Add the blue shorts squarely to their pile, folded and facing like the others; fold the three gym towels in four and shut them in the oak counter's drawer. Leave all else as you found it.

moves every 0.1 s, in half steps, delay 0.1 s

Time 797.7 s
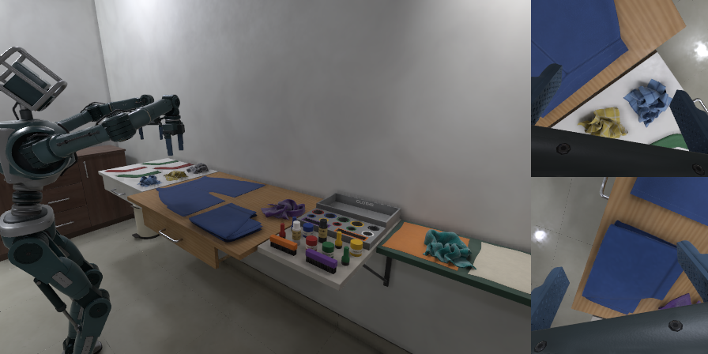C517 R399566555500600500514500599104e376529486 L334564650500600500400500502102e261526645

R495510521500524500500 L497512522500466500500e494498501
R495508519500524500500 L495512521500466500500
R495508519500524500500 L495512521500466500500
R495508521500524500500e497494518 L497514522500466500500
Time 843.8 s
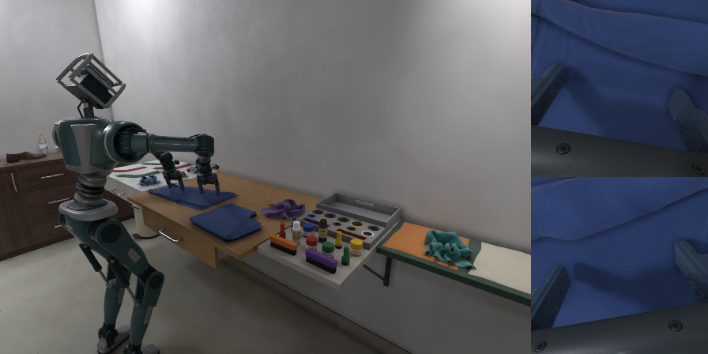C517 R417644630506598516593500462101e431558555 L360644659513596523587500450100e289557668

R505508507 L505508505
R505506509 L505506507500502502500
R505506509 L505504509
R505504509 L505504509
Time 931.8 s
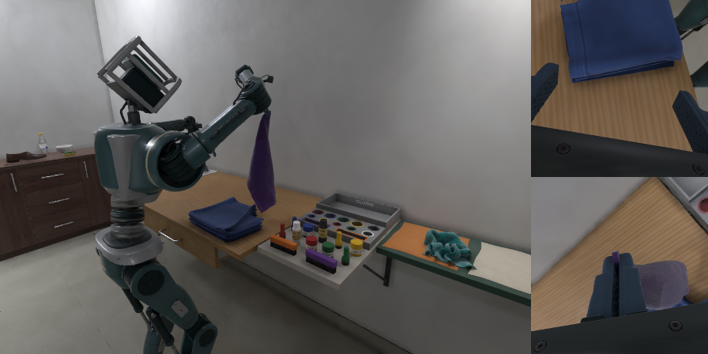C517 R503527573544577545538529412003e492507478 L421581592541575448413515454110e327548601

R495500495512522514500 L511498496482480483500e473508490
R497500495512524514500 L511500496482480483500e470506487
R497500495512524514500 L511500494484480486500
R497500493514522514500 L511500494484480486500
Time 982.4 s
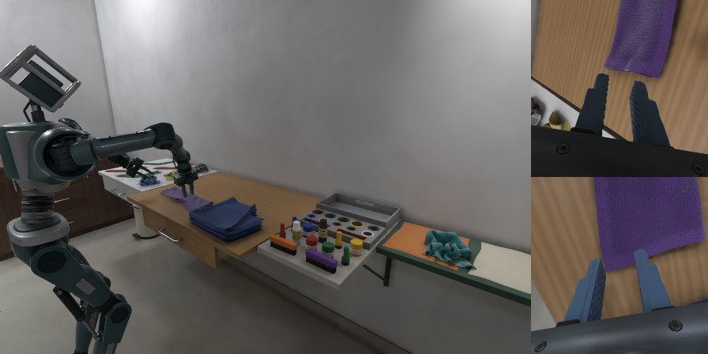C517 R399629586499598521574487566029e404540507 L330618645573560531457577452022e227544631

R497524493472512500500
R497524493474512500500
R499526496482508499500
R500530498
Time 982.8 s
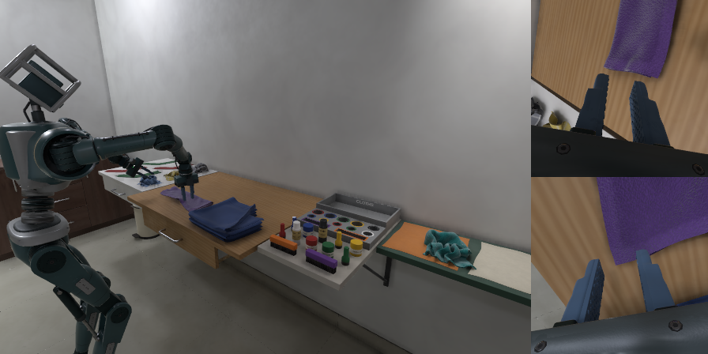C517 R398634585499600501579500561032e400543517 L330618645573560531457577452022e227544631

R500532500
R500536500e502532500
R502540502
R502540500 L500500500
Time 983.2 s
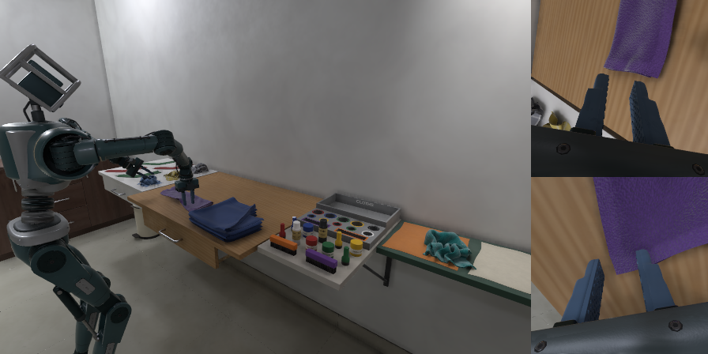C517 R398641585500600500580500561032e399548520 L330618645573560531457577452022e227544631

R500526500
hold
hold
hold
R502502500503500496500
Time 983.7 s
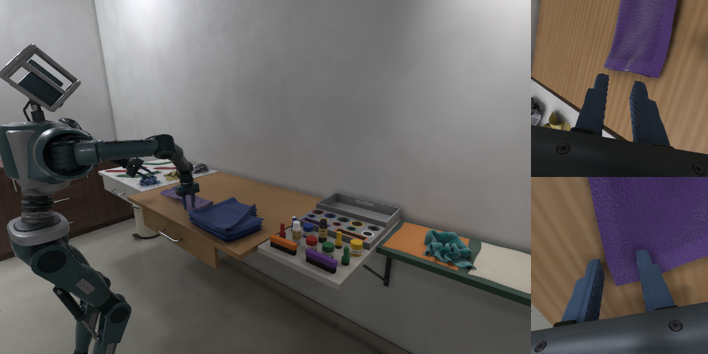C517 R398646585500600500580500561032e398553521 L330618645573560531457577452022e227544631

R502506502505498493500
R502506502507498493500
R502506502507500493500
hold
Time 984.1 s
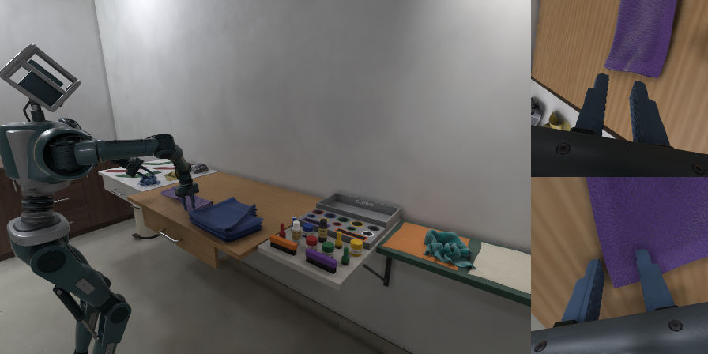C517 R398647585503600502579496561032e399552520 L330618645573560531457577452022e227544631

hold
hold
R500502500
R500504500
R500506500
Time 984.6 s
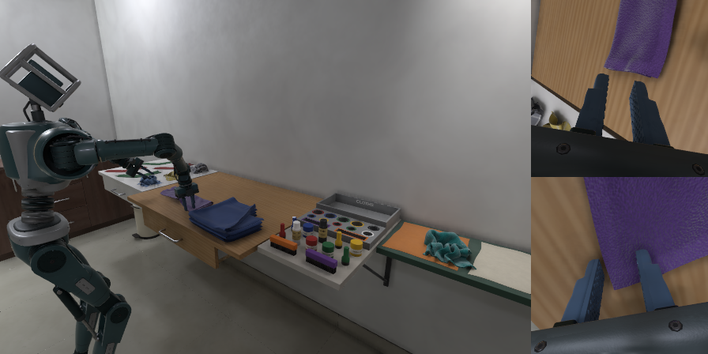C517 R399648585506600505579493561032e399552520 L330618645573560531457577452022e227544631

R500506500
R500506500
hold
R500504500
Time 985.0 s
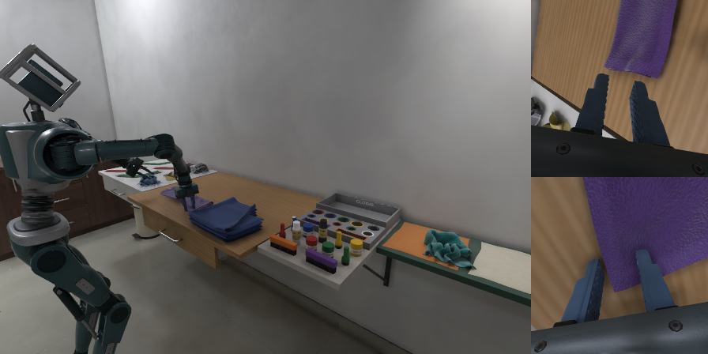C517 R399649585506600505579493561032e399552520 L330618645573560531458577452022e227544631

hold
R500506500
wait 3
R500504500500500500496
hold
L500500500
hold
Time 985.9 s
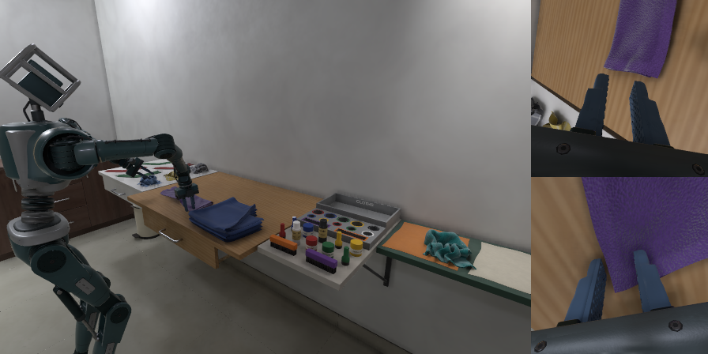C517 R399649585506600505579492561028e399552520 L330618645573560531458577452022e227544631

R500506498
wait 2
R498506500498500502500
R498506500498500502496
hold
R498506498500500500497
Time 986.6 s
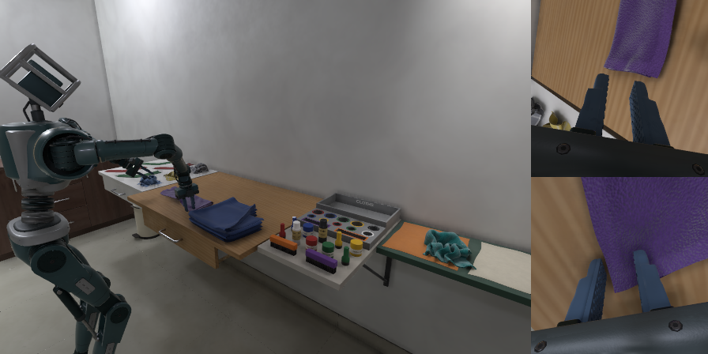C517 R399649585506600505579492561025e398552520 L330618645573560531458577452022e227544631

R498506498500500500490
R498506498498500502497
R498506498498498502505
hold
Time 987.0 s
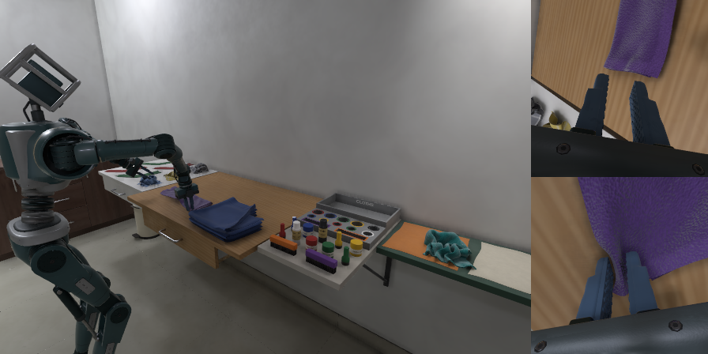C517 R399649585506600506579491560015e398552520 L330618645573560531458577452022e227544631

hold
R500506498498500500496
hold
R500506498
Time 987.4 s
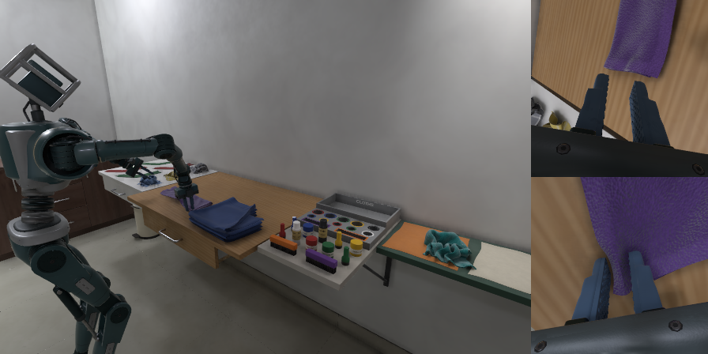C517 R399649585506600505579492561020e398552520 L330618645573560531458577452022e227544631

R500506498500500502500
R500506498500500502496
hold
hold
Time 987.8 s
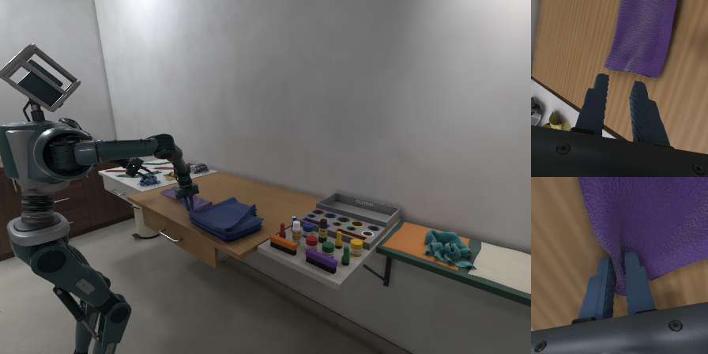C517 R399649585506600505579492561012e399552520 L330618645573560531458577452022e227544631

hold
R498506498498500500497
hold
hold
hold
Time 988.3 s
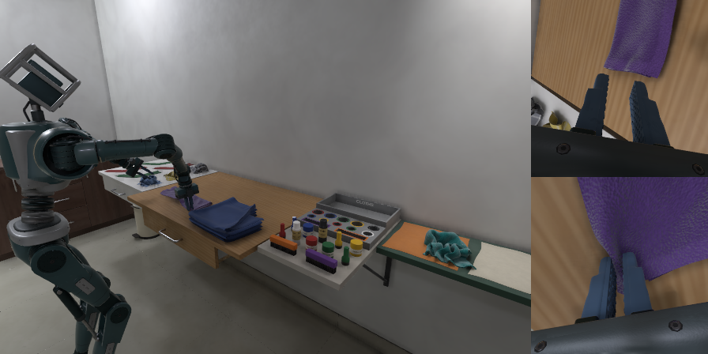C517 R399649585506600505579492561009e398552521 L330618645573560531458577452022e227544631

R498506498500500502497
hold
hold
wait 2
R498508498498500500490
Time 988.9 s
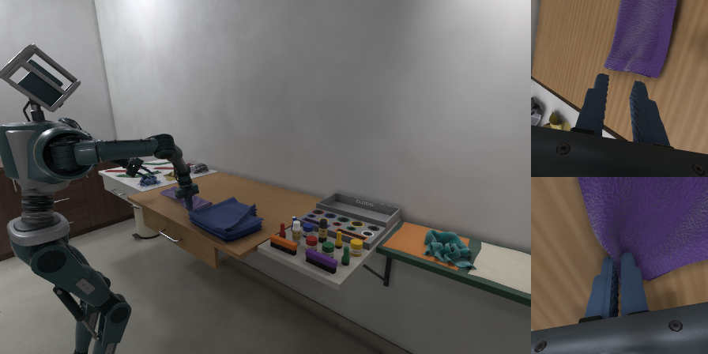C517 R399649585506600505579492561005e399552520 L330618645573560531458577452022e227544631

hold
R498506498
hold
R498506498500500502500
hold
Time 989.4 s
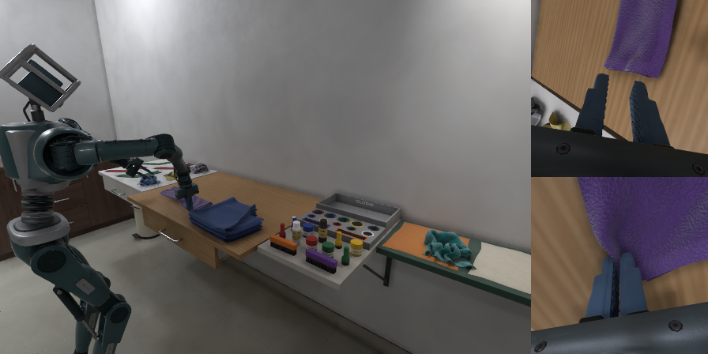C517 R399649585506600505579492561004e398552521 L330618645573560531457577452022e227544631

hold
R504490501503496496500e505498493
R508478503505494493500e511498483
R511470508507492491500
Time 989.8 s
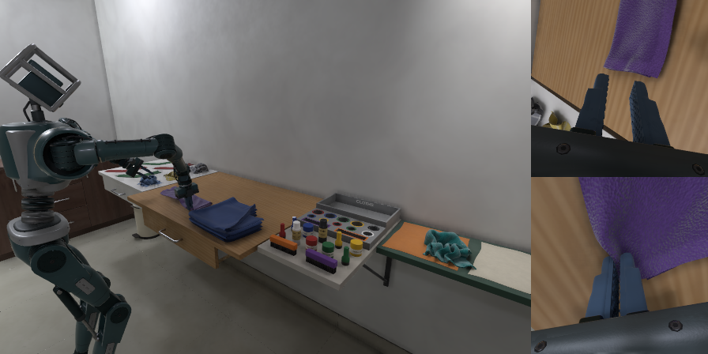C517 R399647586508599507578490562004e399552520 L330618645573560531457577452022e227544631

R511468510507492491500
R512468512507492491500
R514470512507492491500
R514472512508492489500
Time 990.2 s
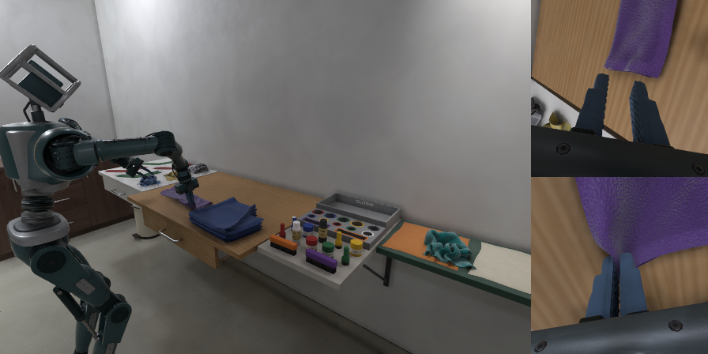C517 R402641588514598513573482566004e400549517 L330618645573560531457577452022e227544631

R514472514507492491500
R515472518505494495500
R519470521
R521470523
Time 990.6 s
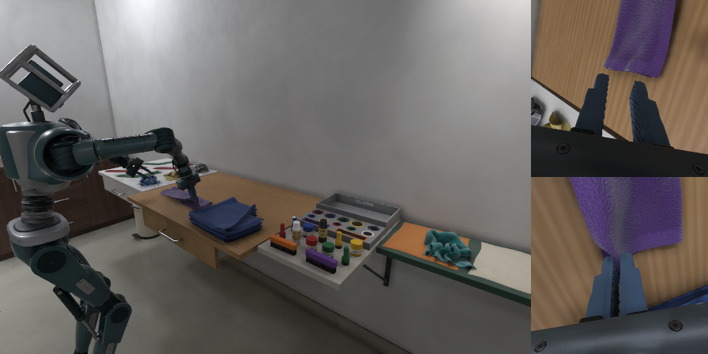C517 R405635591518597517569475568004e401546516 L330618645573560531457577452022e227544631

R524470528
R526472530
R526472530
R522476528502500498500
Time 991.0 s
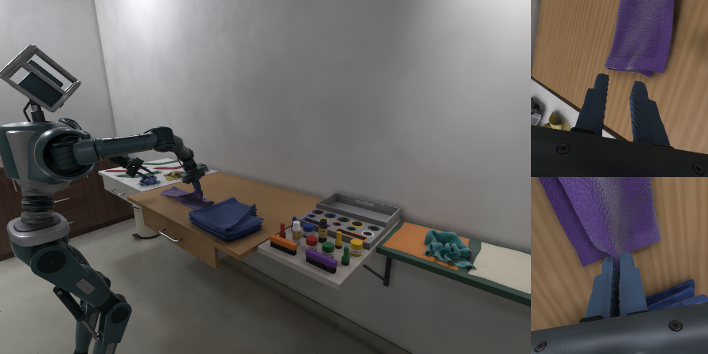C517 R411628597518597517569475568004e399545518 L330618645573560531457577452022e227544631

R521480523
R515484518
R510490512
R505500505507498493500
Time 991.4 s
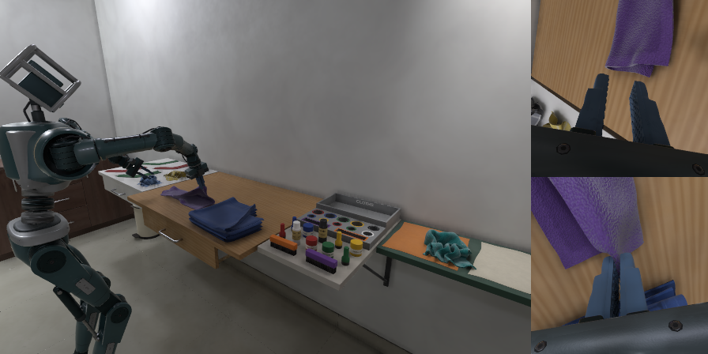C517 R414624602518597518569475568004e398545522 L330618645573560531457577452022e227544631

R502508502514496486500
R498516498517496482500
R495522493517494482500
R493530491516494484500
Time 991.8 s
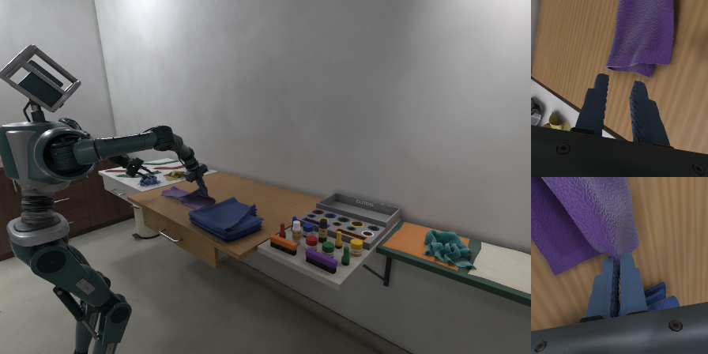C517 R415626602527592527564462566004e399544519 L330618645573560531457577452022e227544631

R493530491518496485500e513514480
R491530491518496485500e513522480
R491526491516496486500e513530478
R489524490509496491500e511532481
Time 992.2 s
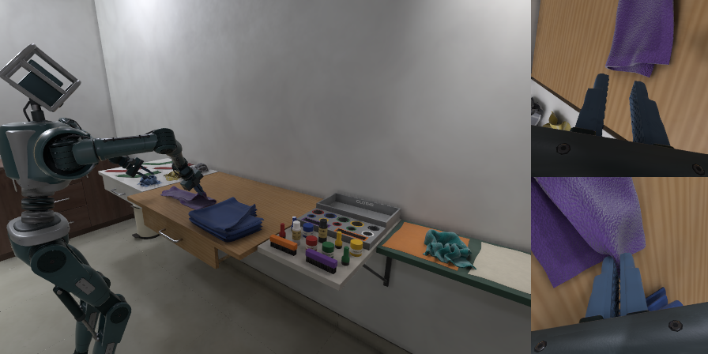C517 R413633600536585540557447563004e401546515 L330618645573560531457577452022e227544631

R489520490e508526487
R490522488
R492520489
R490520488
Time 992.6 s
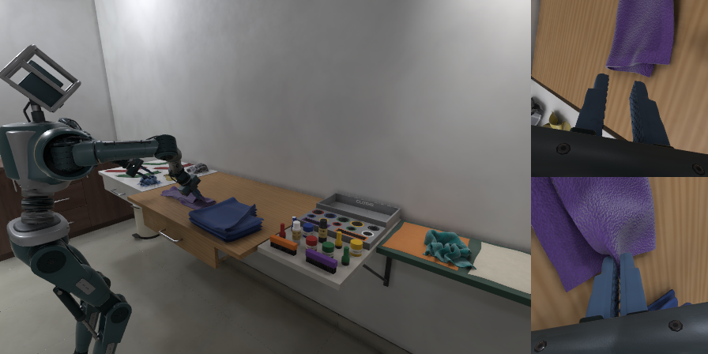C517 R410637597537583542555444562004e403552512 L330618645573560531457577452022e227544631

R490520488
R490520486
R490518486
R488518486
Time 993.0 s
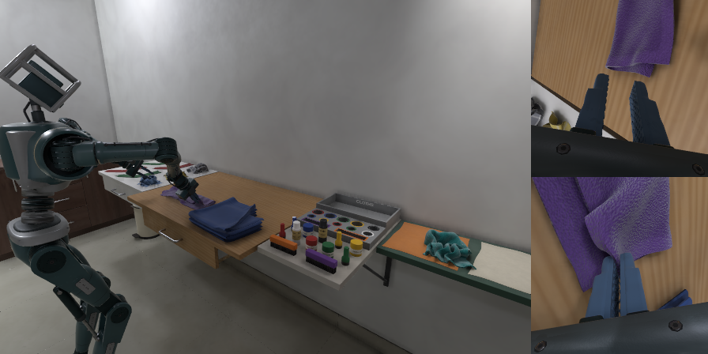C517 R408642595537583542555444562004e403554511 L330618645573560531457577452022e227544631

R490516488
R495510493
hold
hold
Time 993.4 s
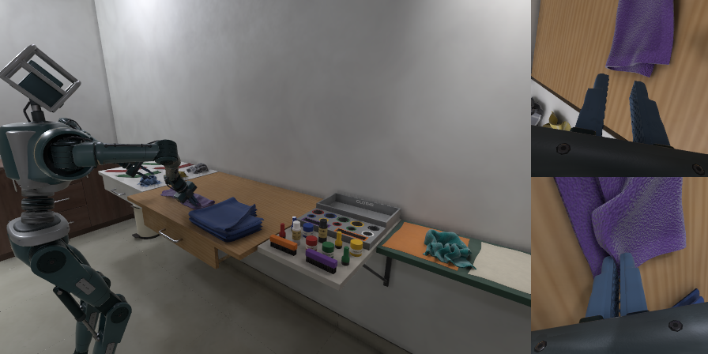C517 R406644593537583542555444562004e403556510 L330618645573560531457577452022e227544631

hold
L506512499499498504497
L512522500499496506495
R500500500 L516526500497496508500
L516526500497496508500
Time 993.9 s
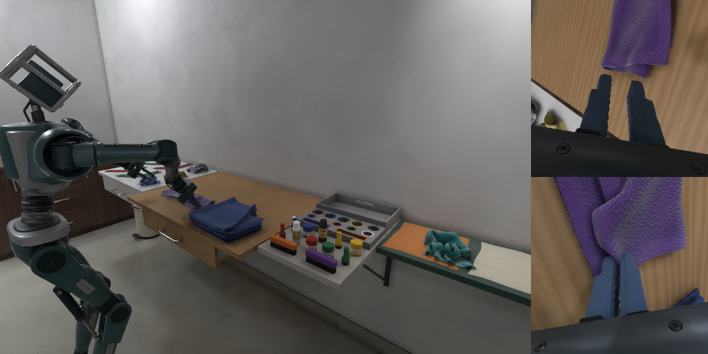C517 R407644593537583542555444562004e403556510 L332621645571563532456575450017e230544632

L514526498499496508500
L514526498499496508495
L514526500499496508500
L514526500499496508500
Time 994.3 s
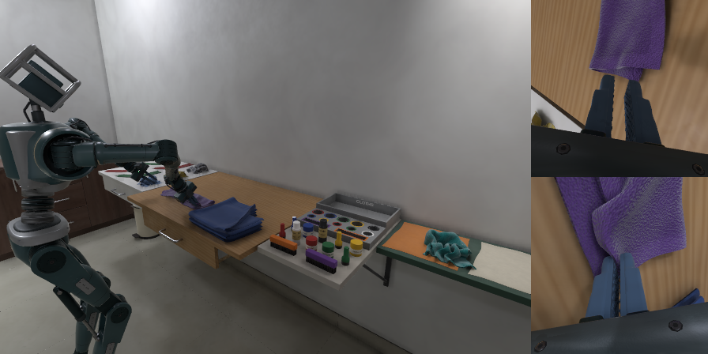C517 R406644593537583542555444562004e403556510 L335627645566567533453571448012e238544633

L514526498499496508500
L514526498499496508497
L514526500499496506500
L516524498499496506500
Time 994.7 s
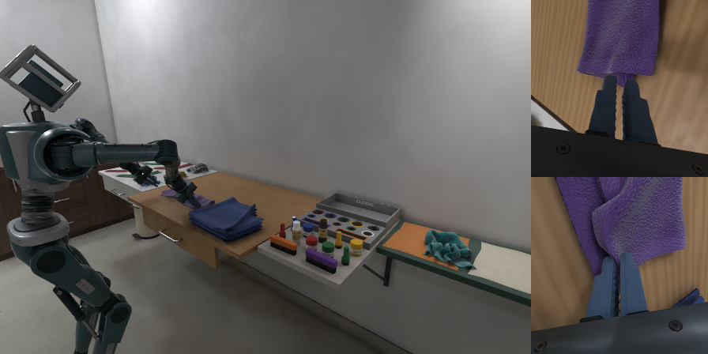C517 R406644593537583542555444562004e404556510 L339633644561571534451568446008e247545634

L516524498499494508500
L514526500499494508500
L514526500499496508500
L514526500499496508492
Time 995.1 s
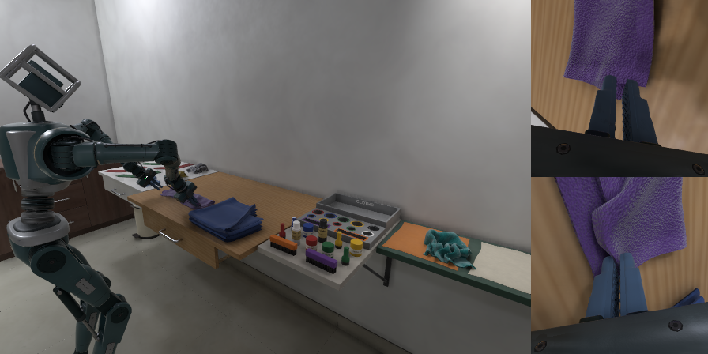C517 R406644593537583542555444562004e404556510 L342638644557574536450565443008e255546633

L514524498499496508500
L514524498499496506500
L508514499499498504500
hold
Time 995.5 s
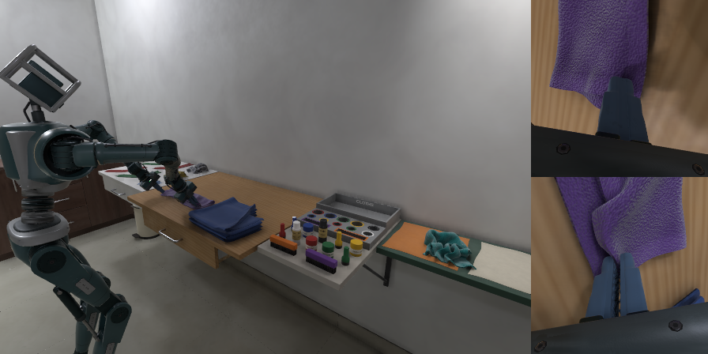C517 R406644593537583542555444562004e403556510 L345644644551578537448562441000e263548632

hold
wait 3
L500502500
L500506500
L502510500
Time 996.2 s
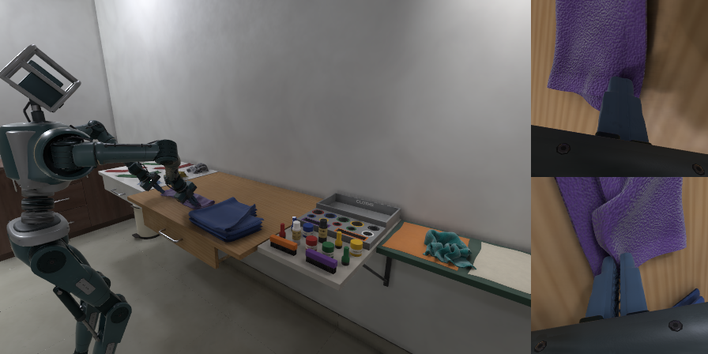C517 R406644593537583542555444562004e404556510 L345644644551578536448562441000e264548632

L502512500
L500510500
L500510500
L500510500
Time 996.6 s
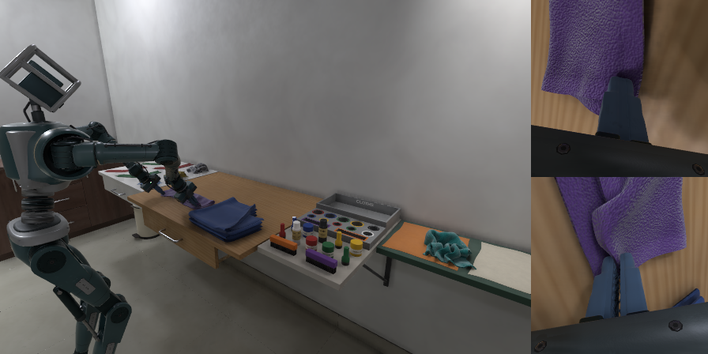C517 R406644593537583542555444562004e404556510 L345646644551578536448562441000e265550632

L500498500
hold
L500502500
hold
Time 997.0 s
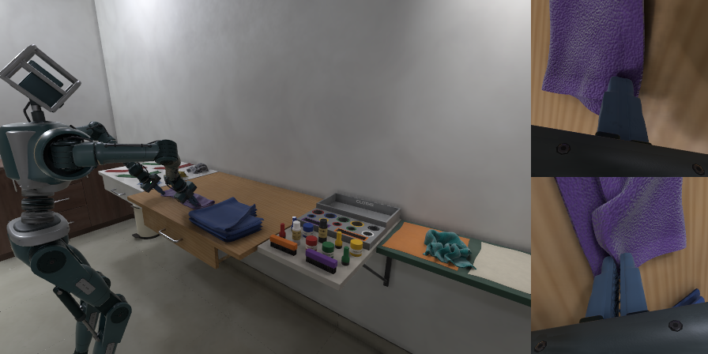C517 R406644593537583542555444562004e404556510 L345646644551578536448562441000e265549632

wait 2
L497500506
L496500512498500500500
L496500516
L496500514
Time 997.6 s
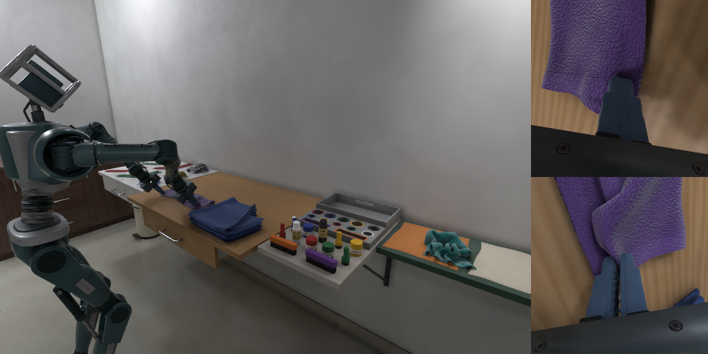C517 R406644593537583542555444562004e404556510 L345646645551578536448561441000e264549632

L496500514
L496500514
L496500516
L496502514
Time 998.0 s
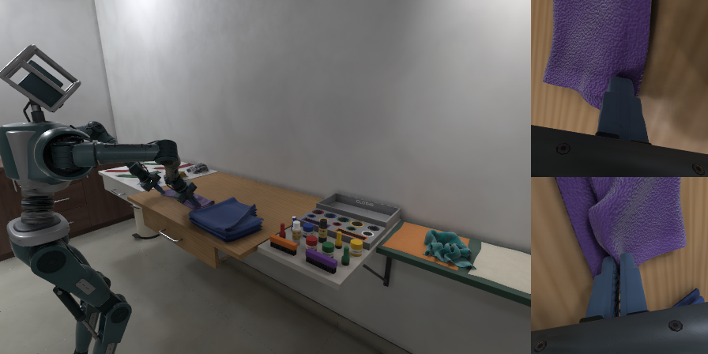C517 R406644593537583542555444562004e404556510 L344646648551578536448561441000e264549632

L496502514
L496502512
L499500510
L499500504
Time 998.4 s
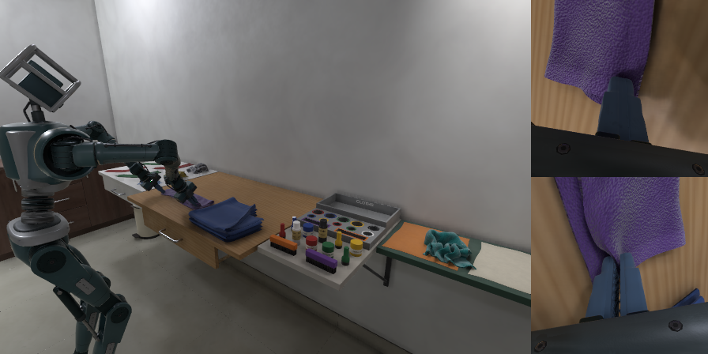C517 R406644593537583542555444562004e404556510 L343646651551578536448561441000e263549632

hold
hold
R500500500500500500510 L500492498
R500500500500500500516 L500484498
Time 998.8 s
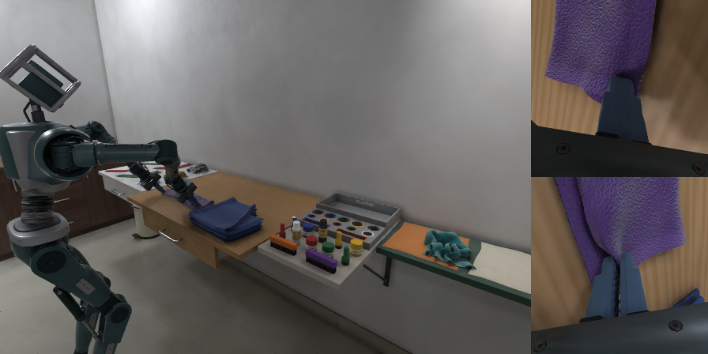C517 R406644593537583542555444562006e404556510 L343646651551578536448561441000e263548632

L500478500
L500474500500500498510
L498470498500500500508
L499466496500500500508
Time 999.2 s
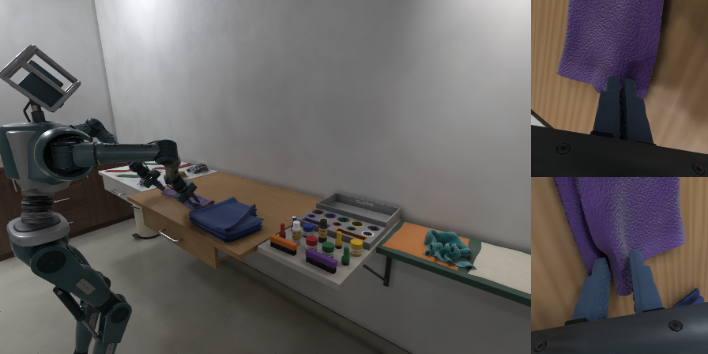C517 R406644593537583542555444562020e404556510 L343641651551578536448561441007e262545632

L495466491
L490468488500500498510
R496496497 L478470487505502491500
R495490493 L464470485511506481507
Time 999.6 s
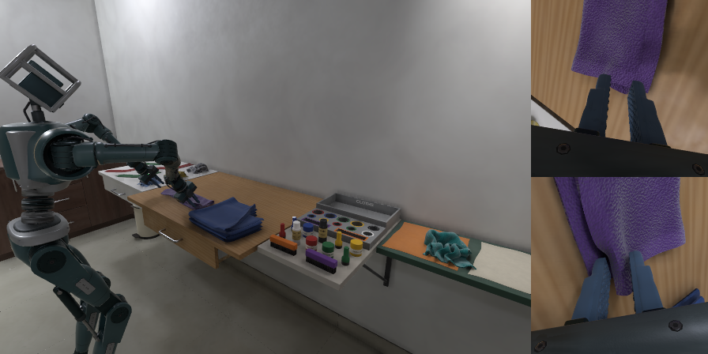C517 R406644592537583542555444562020e404556510 L341634649552577536449563441018e260539632

R491480491 L444472484515508478500
R488476488 L434472484516508476507
R488472486 L435472488516508476500
R490472486 L442474496515508478504
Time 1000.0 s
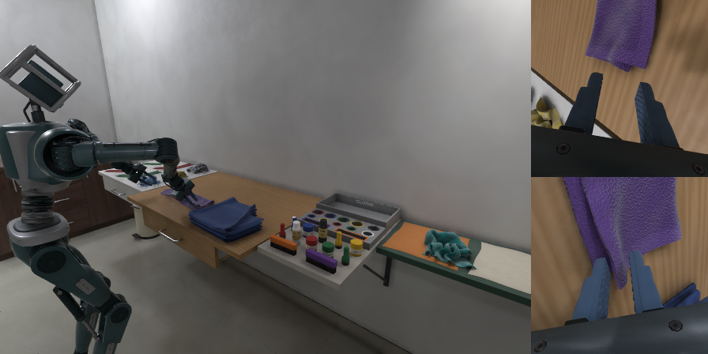C517 R404640590537583542555444562020e404554508 L329627646566563541457576451032e237545633

R492472489 L457474502510504485500
R493470493 L469476508507502491504
R497466493 L474478510507500493500
R497464495 L476478509505500495503
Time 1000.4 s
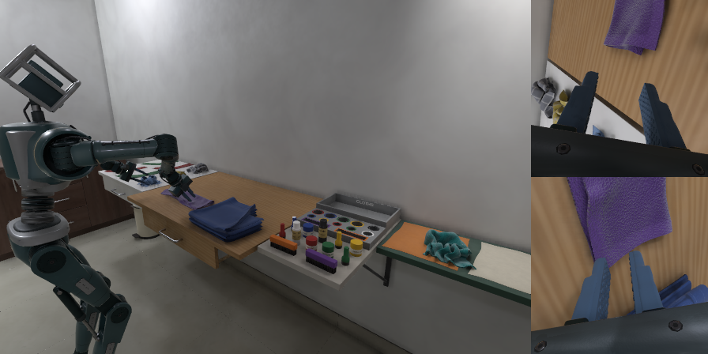C517 R402634588537583542555444562020e406550505 L320622647573552544464584459040e219550628

R496462497 L480478509505500495500
R496462497e501474492 L487480508505500495500
R498476498e498478500 L493488505
Re500492498 L498496502502500500500
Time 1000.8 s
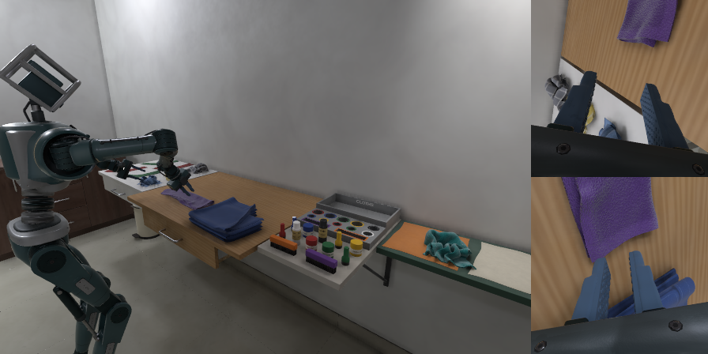C517 R402626587537583542555444562020e406545503 L316618648575548545467586462043e211550625

L500500500
hold
R498502502498498500503
R492502513494488497500
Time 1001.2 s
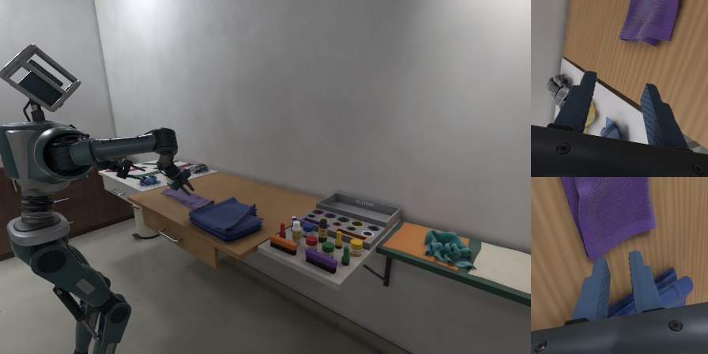C517 R402625587537583542555444562020e406544503 L316617649575548546467587462043e211550625

R486502524491476495505
R483502530489472494500
R483502530487472494500
R484502528487470492500
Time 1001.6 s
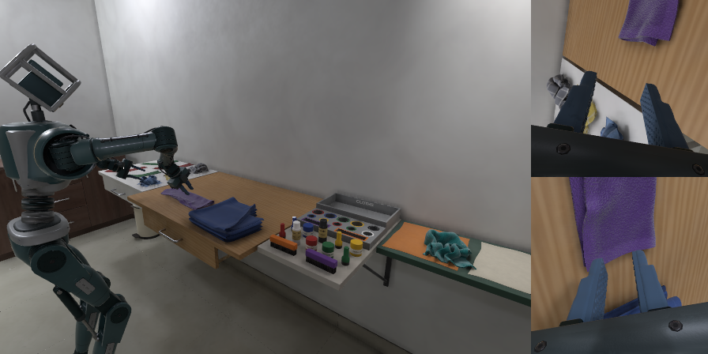C517 R399626592533585542541447574026e405543507 L316617649575548546467587462043e211550625

R484502528487470492505
R484504528487472494500
R484504528487472494503
R484504528487470494500e481490532
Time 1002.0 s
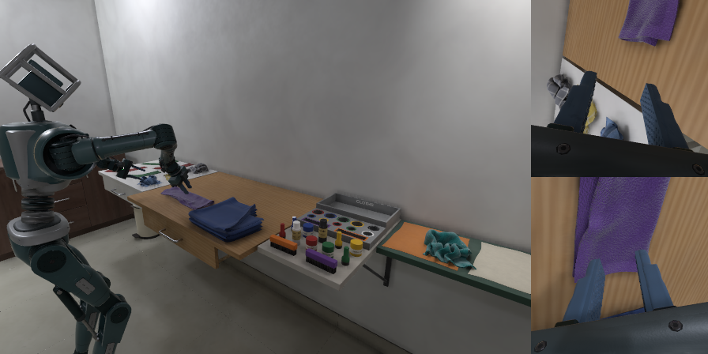C517 R395627598529587540521454586034e401542514 L316617649575548546467587462043e211550625

R484502528489470494503
R483502530489470494500
R484502528487470492500
R484504528487472492500
